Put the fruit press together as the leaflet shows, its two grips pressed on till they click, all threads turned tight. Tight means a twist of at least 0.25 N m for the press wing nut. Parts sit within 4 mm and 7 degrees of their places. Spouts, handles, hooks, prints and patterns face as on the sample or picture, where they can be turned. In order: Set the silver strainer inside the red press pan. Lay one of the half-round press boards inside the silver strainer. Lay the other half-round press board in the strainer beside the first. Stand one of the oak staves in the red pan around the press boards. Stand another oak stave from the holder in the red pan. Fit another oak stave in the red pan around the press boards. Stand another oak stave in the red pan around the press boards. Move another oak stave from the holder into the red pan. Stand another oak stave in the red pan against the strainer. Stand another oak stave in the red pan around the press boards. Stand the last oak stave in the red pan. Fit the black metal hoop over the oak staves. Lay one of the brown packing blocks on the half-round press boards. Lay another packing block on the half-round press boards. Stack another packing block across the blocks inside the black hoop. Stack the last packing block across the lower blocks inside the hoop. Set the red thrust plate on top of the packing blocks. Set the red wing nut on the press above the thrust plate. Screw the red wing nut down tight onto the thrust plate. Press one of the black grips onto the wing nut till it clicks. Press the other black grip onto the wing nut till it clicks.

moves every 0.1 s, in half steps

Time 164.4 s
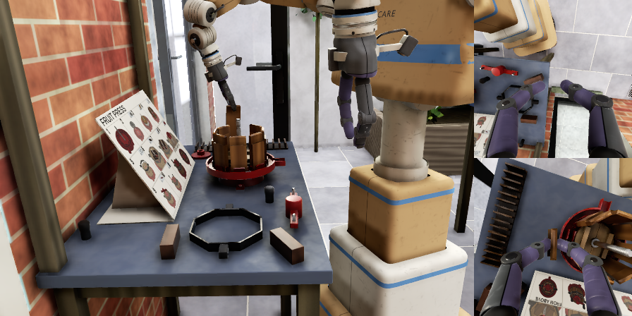C519 R493561555535594504516499401003t500491645i500511646e509469578 L541541393507599508507508401022t500519646i500481646e576448355

R530518410502546489500e476516464
R522524432503532490500e479518467
R514524458502522493500
R508514482
R504504494
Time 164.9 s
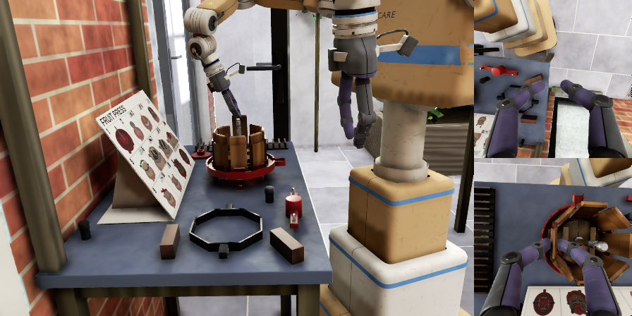C519 R497566542541591499495501400003t500491645i500511646e505473572 L541541393507599508507508401022t500519646i500481646e576449355

R504500499498502501500
hold
hold
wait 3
R501498502
hold
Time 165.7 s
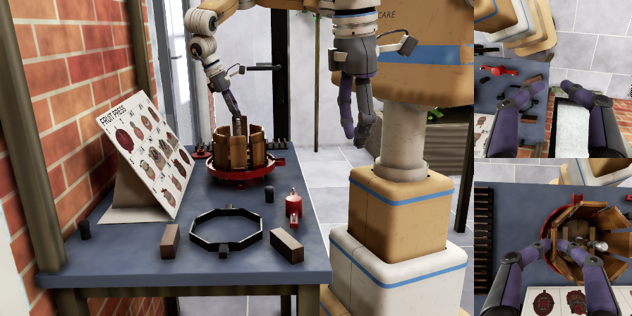C519 R497566542541591498494500400003t500491645i500511646e506473572 L541541393507599508507508401022t500519646i500481646e576449355

hold
R504496499
hold
R504498499
R504504500
R503508503498500501500
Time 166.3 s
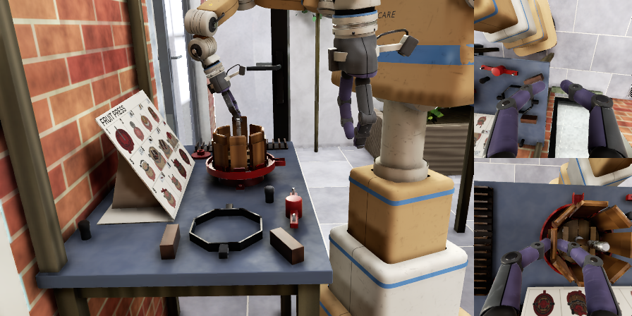C519 R497567543541591497494500400003t500491645i500511646e506473572 L541541393507599508507508401022t500519646i500481646e576449355

R503508503
R503508501
R504508499
R504508499
R504508499
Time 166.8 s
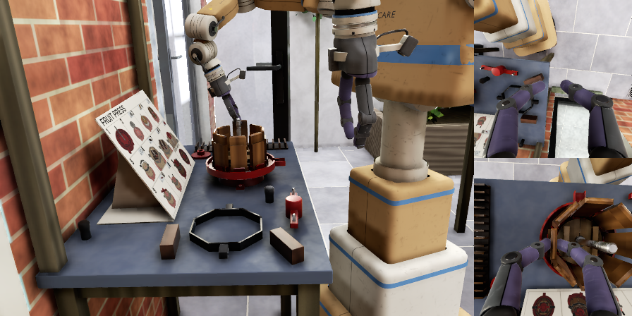C519 R497570543541591497494499400003t500491645i500511646e505475573 L541541393507599508507508401022t500519646i500481646e576449355

R502508499
R502508499
R502508499
R504508500
R503506501
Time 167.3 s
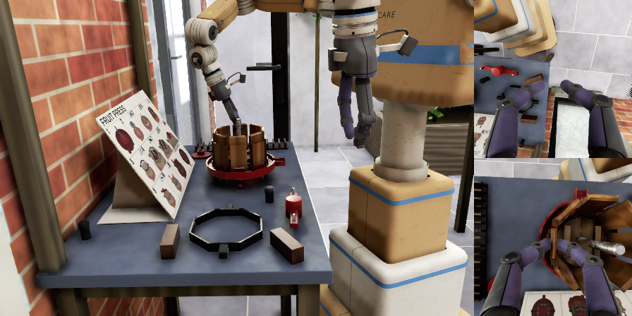C519 R497573543541591497494499400003t500491645i500511646e505477572 L541541393507599508507508401022t500519646i500481646e576449355

hold
hold
R504498499
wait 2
Rt500507497i500489495
Rt500499500i500499500
R502496499t500498500i500502500
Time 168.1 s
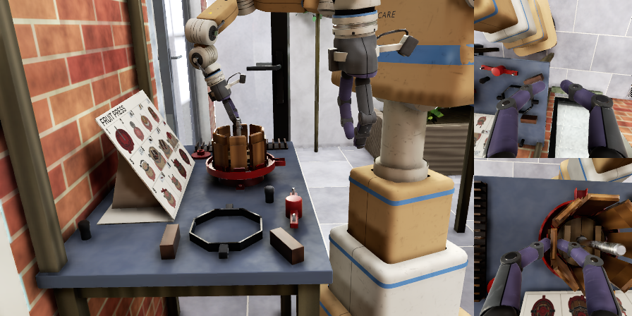C519 R497573543540591497494499400006t500489646i500512646e505477572 L541541393507599508507508401022t500519646i500481646e576449355

R502492499t500496500i500504500
R504472500t500497500i500504500
R506448498499496503500
R507420485494486507500t500497500
R511402468492474512500
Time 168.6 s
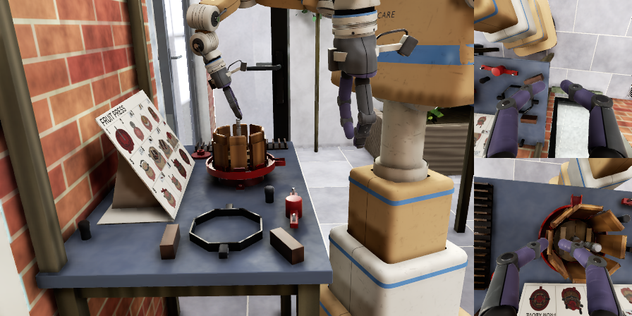C519 R497561541537593497500496400014t500485646i500516646e507472574 L541541393507599508507508401022t500519646i500481646e576449355

R516398445488460519500t500498500e516430496
R521404426488450524500e514422480
R525418412488446524500i500501500e506432464
R527432402489448521500e499446451
R526452403490456519500e493458441
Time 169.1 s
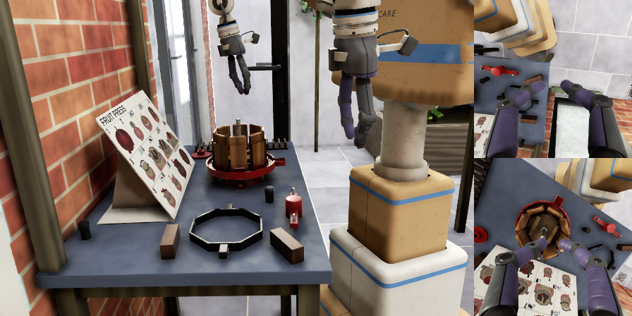C519 R502540520518598499544491411016t500483646i500516646e510455570 L541541393507599508507508401022t500519646i500481646e576448355

R523474412495466515500
R516500441496478508500
R511516466497488503500
R506514487
R504504499498498501500
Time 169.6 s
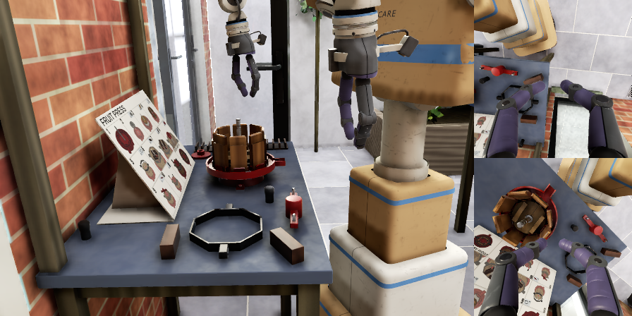C519 R504541509513599500557492418017t500483646i500517646e507452559 L541541393507599508507508401022t500519646i500481646e576448355

hold
hold
B500500499
B500498493
B499494482
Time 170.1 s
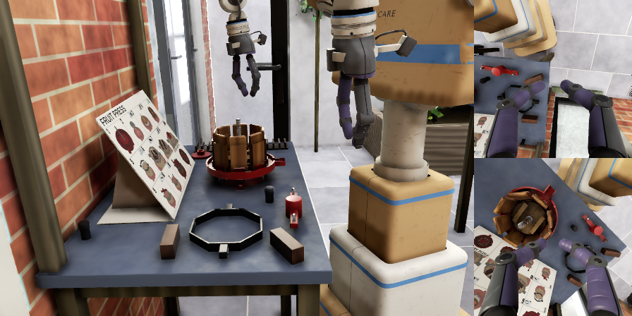C519 R505541510513599499556492417017t500483646i500517646e508452560 L540541394507599509506508400022t500519646i500481646e575448355

B498489469
B498485456
B497481445
B496478436
B495475427
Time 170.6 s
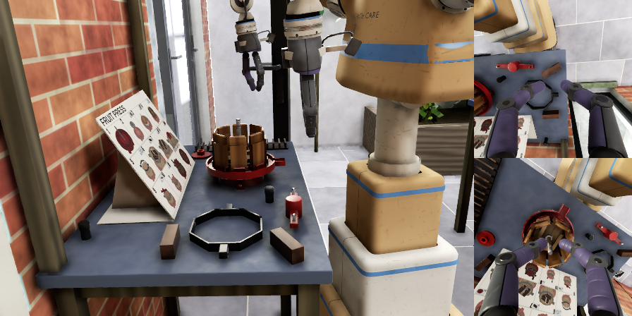C519 R512541536512599497540492409017t500483646i500517646e522452582 L525541415508599507487508401022t500519646i500481646e555448369

B495474422
B495474420
B495473418
B495473420
B495474425
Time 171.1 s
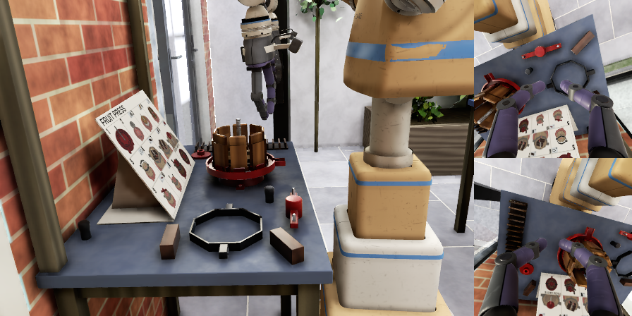C519 R531541571511599493513492401017t500483646i500517646e554452612 L511541451510599504460508409022t500519646i500481646e526448398

B495477432
B496480440
B497484452
B498487462
B499492475
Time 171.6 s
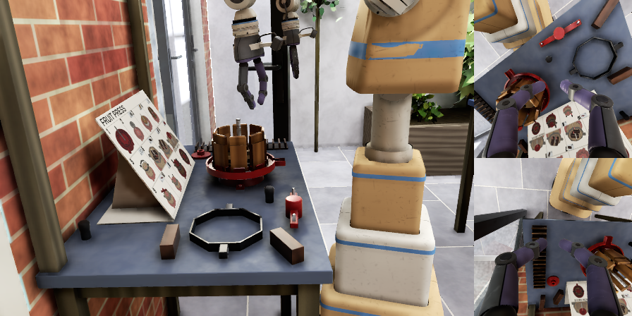C519 R549541591509599491495492400017t500483646i500517646e581452628 L507541476510599502444508417022t500519646i500481646e512448423

R501498497
hold
hold
hold
hold
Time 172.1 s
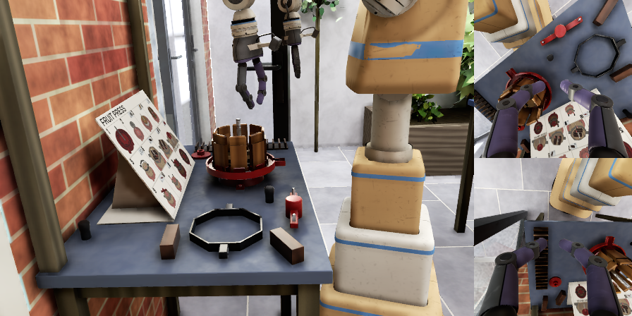C519 R550541591510599492494492401017t500483646i500517646e584452629 L507541477510599503444508418022t500519646i500481646e510448426

hold
L492496484501506502500t500513500i500488500
L480498463501514502500t500525500i500476500e500516472
L464524439501526504500t500533500i500466500e496536455
L457558424504538505500t500536500i500462500e491558448
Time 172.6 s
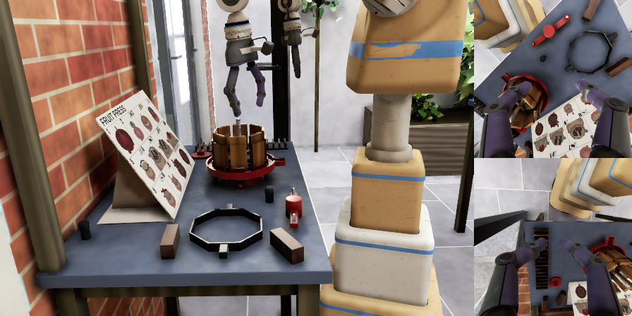C519 R550541591509599491494492401017t500483646i500517646e584452629 L502544469509600502434508426079t500549647i500454647e510451420

L455584421502550506500t500531500i500466500e487572449
L457594424503558507500i500479499e489578459
L460602432502564510500t500508499e491580465
L466604438502566510500e496584465
L471610447502564510500e496586478
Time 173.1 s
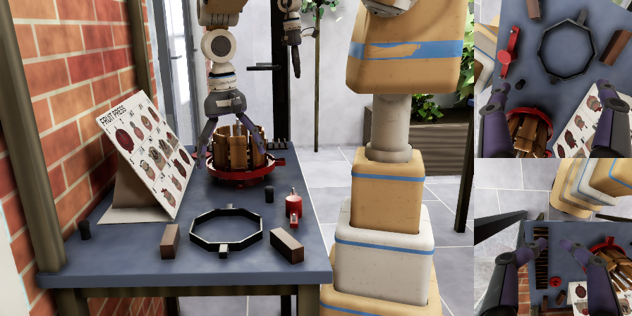C519 R550541591509599491494492401017t500483646i500517646e584452629 L491570451505600501405505470126t500574646i500427647e509471409

L474616454501558508500e496590484
L481608467499546509500e496576500
L489600476498536507500
L496574489500524506500
L499548496501516504500e501538504
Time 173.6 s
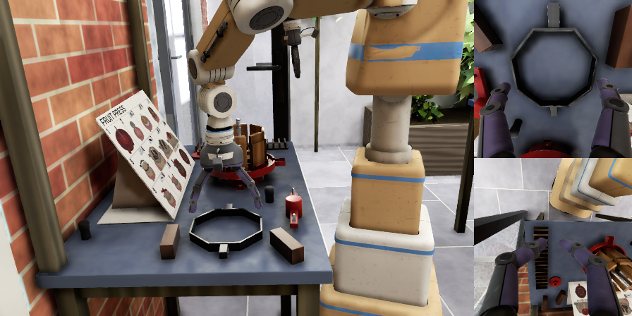C519 R550541591509599492494492400017t500483646i500517646e584453629 L487594444501600500400501502126t500574646i500427647e508488408

L503524501
hold
L503498501
hold
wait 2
L501496504
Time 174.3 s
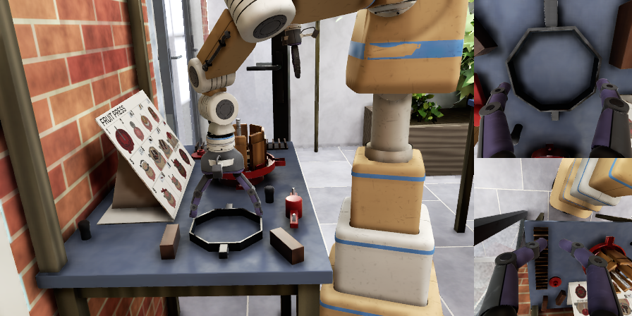C519 R550541591510599492494492401017t500483646i500517646e584452629 L487596444500600500400500505126t500574646i500427647e508491408

hold
L501496504
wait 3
Lt500502499i500498499
Lt500509495i500490495
Lt500518488i500481489
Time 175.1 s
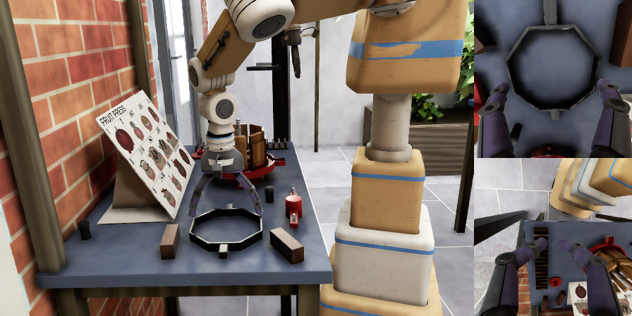C519 R550541591510599492494492401017t500483646i500517646e584452629 L487596445500600500400500505126t500577644i500424645e508491408

Lt500522484i500476485
Lt500518486i500480486
hold
hold
hold
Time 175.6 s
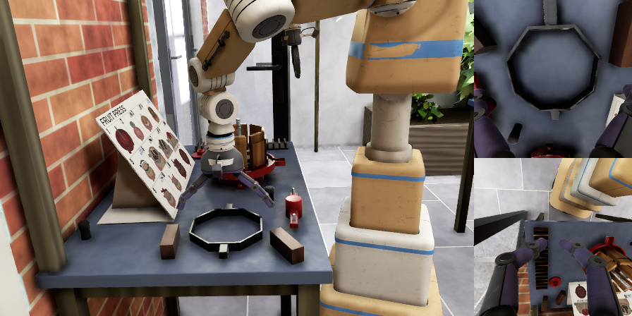C519 R550541591510599492494492401017t500483646i500517646e584452629 L487596445500600500400500505126t500602627i500398629e508491408

hold
L502514499t500495504i500506504
L502530499
L504542499498500501500
L504540499t500497502i500506504
L504532499t500499501i500501500
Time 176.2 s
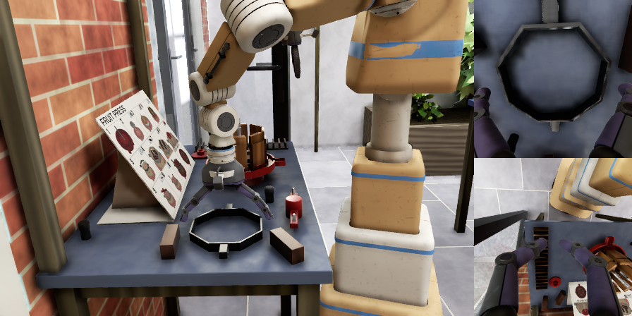C519 R550541591510599492494492401017t500483646i500517646e584452629 L487604444500600500400500505126t500597631i500405633e507496411

L503524501
L503512501
hold
hold
Lt500492506i500506505
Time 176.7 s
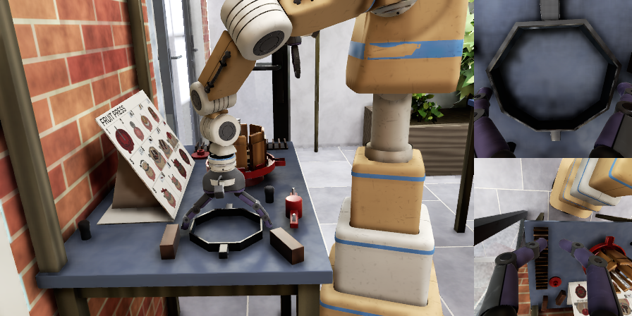C519 R550541591510599492494492401017t500483646i500517646e584452629 L487608444500600500400500505126t500596632i500406633e507498412

Lt500497502i500503502
Lt500491506i500514508
Lt500495504i500508505
Lt500499501i500501501
Lt500493503i500514506
Lt500483507i500531511
Lt500476510i500543512
Lt500476510
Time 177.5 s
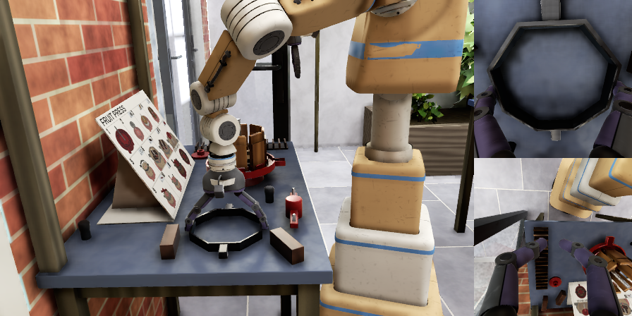C519 R550541591510599492494492401017t500483646i500517646e584452629 L487608444500600500400500505126t500589636i500415639e507498412

Li500540511
hold
hold
hold
L502496499
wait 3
L503474503
L503448507
L505418526
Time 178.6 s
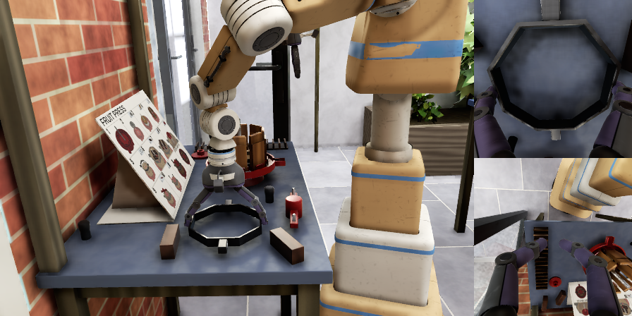C519 R550541591510599492494492400017t500483646i500517646e584452629 L487603445500600500400500505126t500588637i500415639e507495411

L508400544
L510392567500502500500
L512398579e478448543
L512404589e474448561
L514410593e475452569
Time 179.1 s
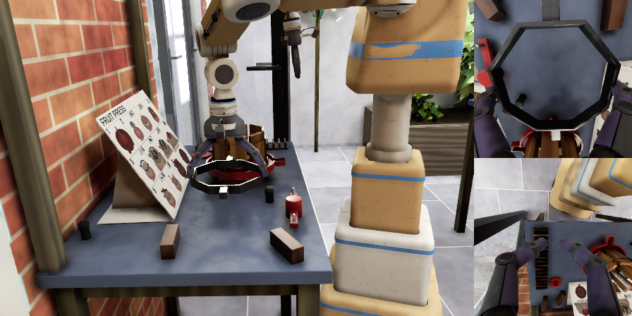C519 R550541591510599492494492400017t500483646i500517646e584452629 L488579461499600500400499505126t500588637i500415639e504483417

L516416599e478444583
L514424601e482444590
L515432610e488444600
L517444613502500499500e498452608
L516454618e505460609
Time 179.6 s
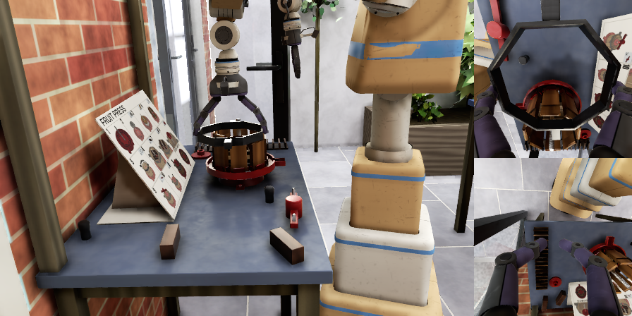C519 R550541591510599492494492400017t500483646i500517646e584452629 L492561487500600500400500505126t500588637i500415639e500469439

L515464620
L518486621
L518508617
L516528605
L513540585
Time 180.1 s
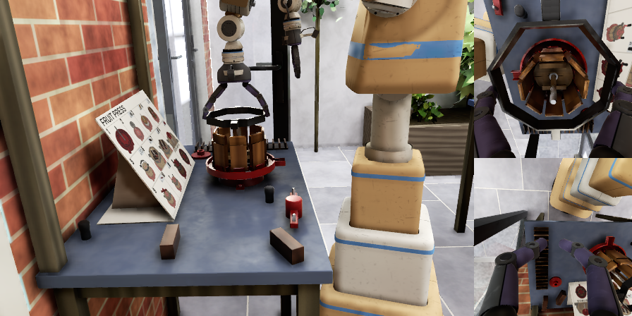C519 R550541591510599491494492401017t500483646i500517646e584452629 L495560518500600500400500505126t500588637i500415639e505470468

L509540552501500502500
L503534526
L500518506
hold
hold
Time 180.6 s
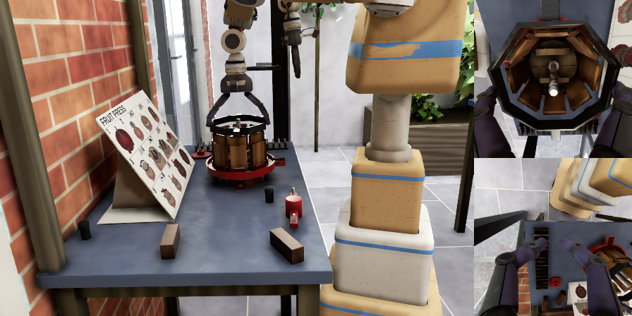C519 R550541591510599491494492401017t500483646i500517646e584452629 L496567526500600500400500505126t500588637i500415639e507475477

hold
hold
hold
L502498495
L502498493
hold
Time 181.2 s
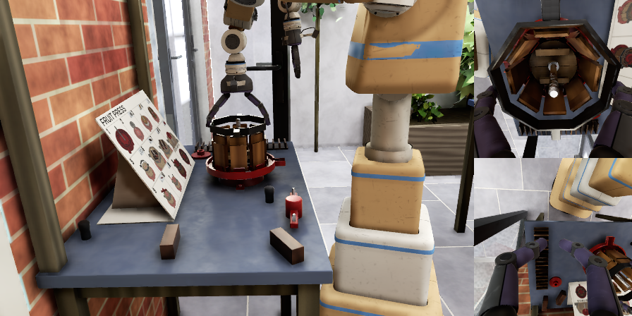C519 R550541591510599491494492401017t500483646i500517646e584452629 L496567525500600500400500505126t500588637i500415639e507475477

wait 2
L503498497
L503502497497502499500
L503506497
L503508497
L502508495
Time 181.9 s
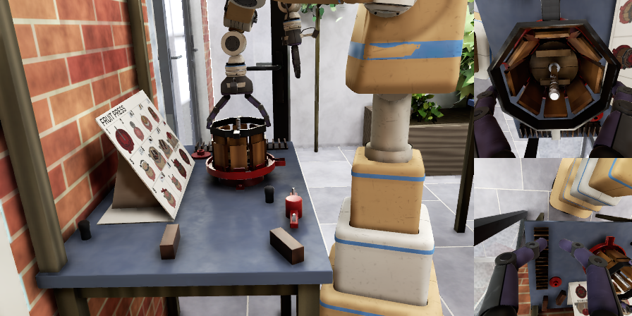C519 R550541591510599491494492401017t500483646i500517646e584452629 L496569525500600499400500506126t500588637i500415639e508477478

L502508495
L500508496
L501508497
L503508497
L503508497
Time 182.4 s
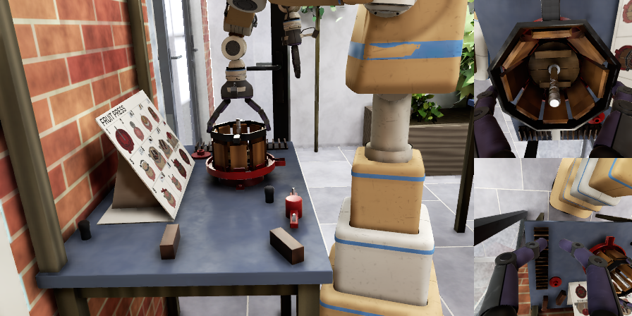C519 R550541591510599491494492401017t500483646i500517646e584452629 L496572525500600499400500506126t500588637i500415639e508479478

L502508495
L501506497t500475510i500538511
L501506497
L501508497
L503506497
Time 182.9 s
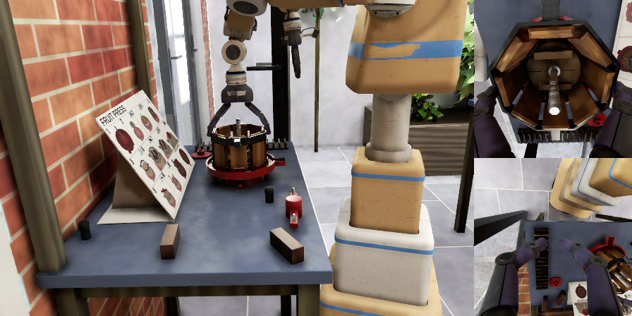C519 R550541591510599491494492401017t500483646i500517646e584452629 L496575525500600499400500506126t500588637i500415639e508480479

L503502497
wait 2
Lt500487506i500521508
Lt500499501i500502501
L502498495t500502499i500498499
L502492495t500503498i500497498
L500470496
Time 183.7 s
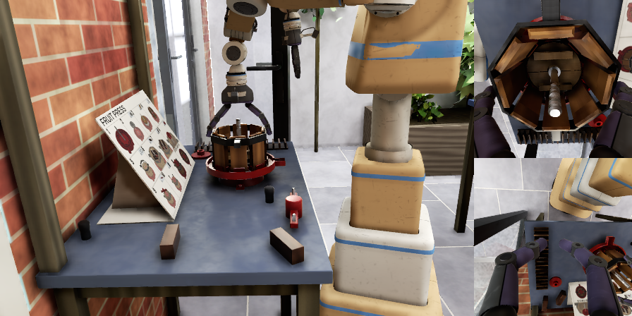C519 R550541591510599491494492401017t500483646i500517646e584452629 L496575525500600499400500506126t500591635i500412637e508480478

L501446491t500496503i500504503
L494436455500498500500t500486508i500520509
L487442415t500496503i500502502e471452417
L478462384t500490507i500507506e468462390
L471484372t500492505i500510504e474478384
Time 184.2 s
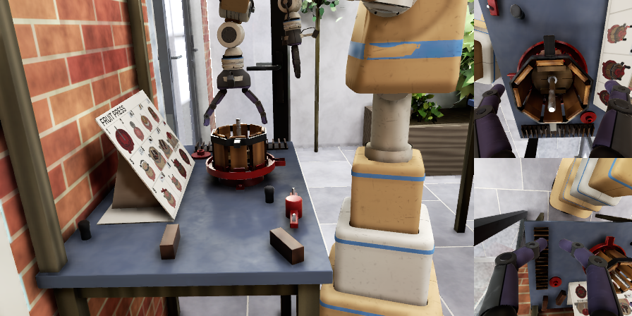C519 R550541591510599491494492401017t500483646i500517646e584452629 L494562511500600500400500505126t500583641i500419642e503470463

L463500367499498498500t500490505i500510504
L461508372t500491502i500510502
L457516375500496500500t500493501i500514501
L455520380t500495500
L450524378t500492500i500512500
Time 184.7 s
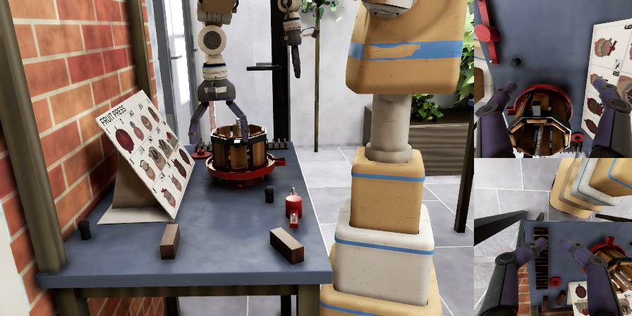C519 R550541591510599491494492401017t500483646i500517646e584452629 L483565479500600500400500503113t500568646i500439647e500471434

L448528383498498501500t500490500i500511500
L445534388t500491500i500511500e510514447
L440538390500496500500t500492500i500512500e508528459
L437542393t500493500i500512500e505540468
L439550399t500492500i500512500e500552483
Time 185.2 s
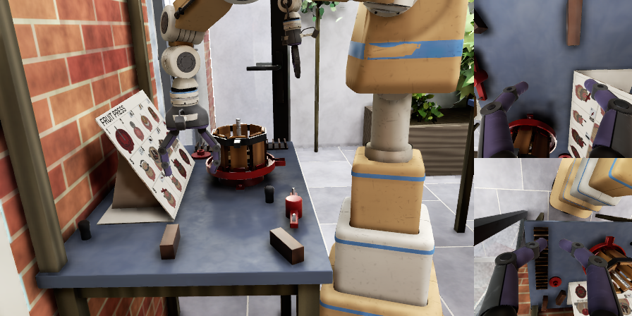C519 R550541591510599491494492401017t500483646i500517646e584452629 L468575450501600500400501501082t500554646i500456647e503478419

L444554414499498503500t500492500i500512500e497552503
L451556431t500491500i500511500e493552522
L467550459t500491500i500505500e493546528
L485538482t500491500i500504500e498542522
L497520497t500489500e497524516
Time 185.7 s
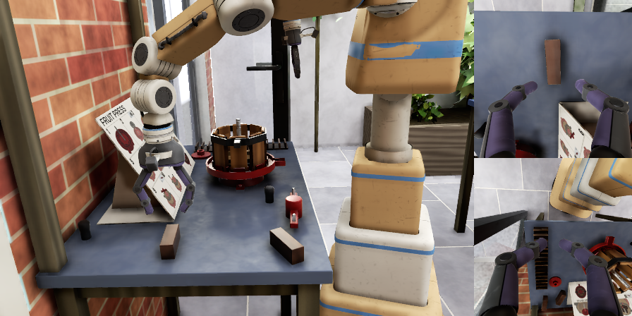C519 R550541591510599492494492400017t500483646i500517646e584452629 L457588435501600500400501500055t500541646i500469647e502489422

L502506499e501512508
Lt500489498i500518495e498504507
Lt500496500i500501500
L503498503t500491498i500510497
L503512503t500501501i500492502
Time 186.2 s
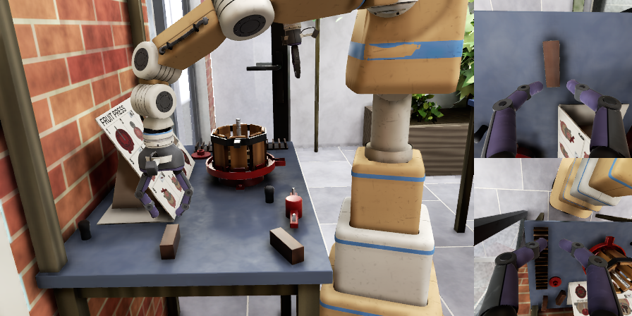C519 R550541591510599492494492400017t500483646i500517646e584452629 L457590434500600500400500500034t500528645i500477645e502491422

L505526502
L506536504
L506538504501502502500t500501500
L505532502
L504522500t500494500i500506500
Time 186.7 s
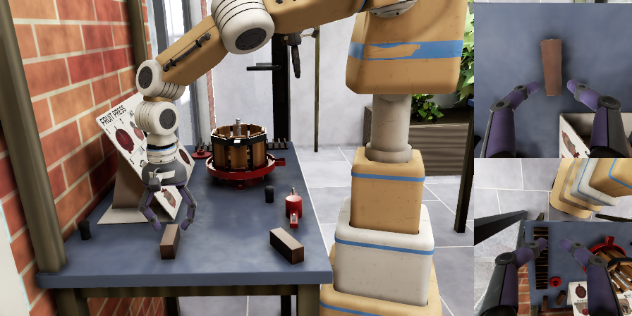C519 R550541591510599492494492400017t500483646i500517646e584452629 L457599435500600500400500501042t500529646i500471647e502497425

L503512501t500488500i500512500
Lt500488500i500512500
Lt500495499i500508498
Lt500491496i500516494
Lt500485493i500525489
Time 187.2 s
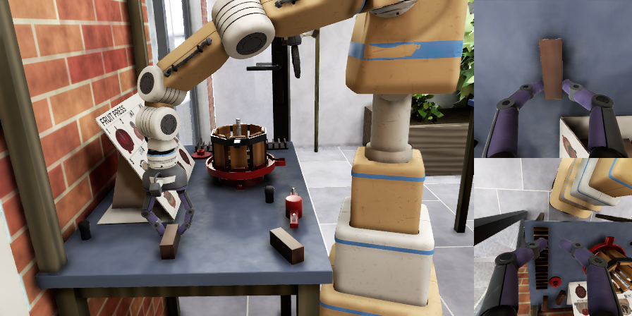C519 R550541591510599492494492401017t500483646i500517646e584452629 L457601435500600500400500501024t500520646i500480647e502498426

Lt500483493i500525489
Lt500483493i500525489
hold
hold
L505494502
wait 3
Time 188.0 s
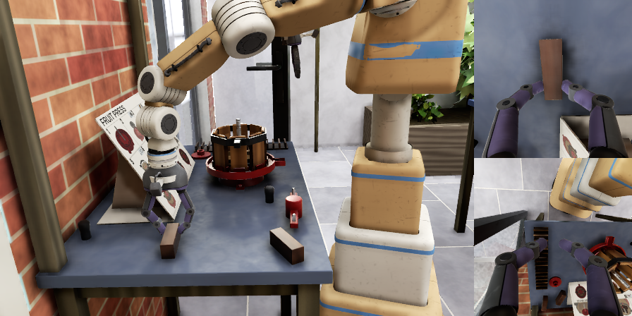C519 R550541591510599492494492401017t500483646i500517646e584452629 L457601435500600500400500501022t500519645i500481646e502498426

L505472502
L507446508
L513420529499500503500
L524410553500498504500
L530408574500498504500
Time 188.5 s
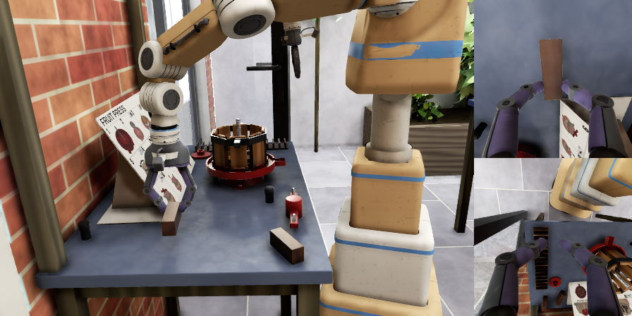C519 R550541591510599492494492400017t500483646i500517646e584452629 L459587441498600500400498500022t500519645i500481646e503488420

L536416589500500504500
L540426600500500506500
L541432604499500509500e490462536
L541440604499498509500e487468552
L541444609501498508500e487460569
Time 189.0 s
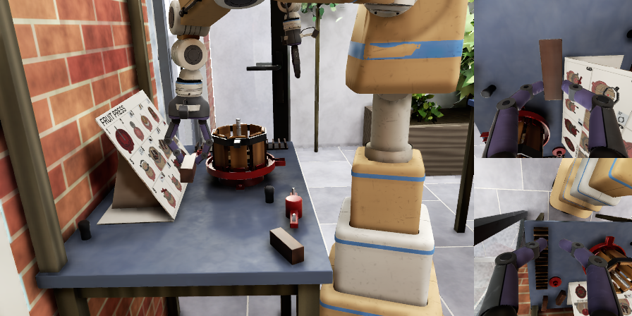C519 R550541591510599492494492400017t500483646i500517646e584452629 L468569465490600499400490500022t500519645i500481646e501478425

L543450610501500508500e490460581
L544452612499500509500e495454594
L544456612499498509500e500458598
L544460612501498508500e507464604
L544466612501500508500e517464609
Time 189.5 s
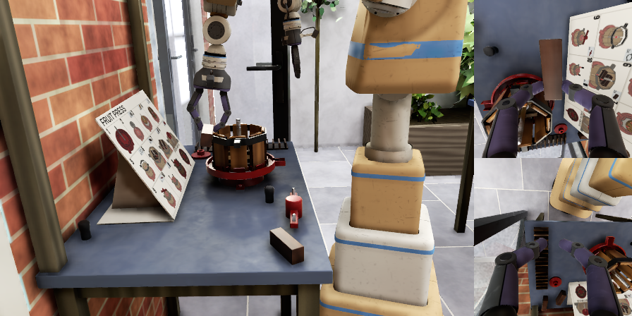C519 R550541591510599492494492401017t500483646i500517646e584452629 L478558494482598499402482498022t500519645i500481646e501467447

L545470615501500508500e525472612
L545478614501500508500
L545484614502500506500e540494613
L541498604502498506500e547498608
L533510588502498506500
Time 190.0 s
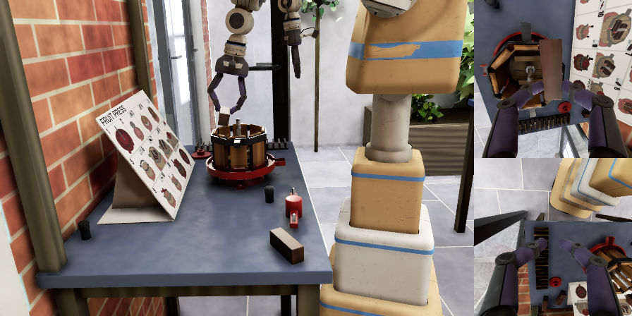C519 R550541591510599491494492401017t500483646i500517646e584452629 L488554523476597499403476498022t500519645i500481646e509463475

L524524557501500504500
L512528526
L505518507
L502504499501500502500
hold
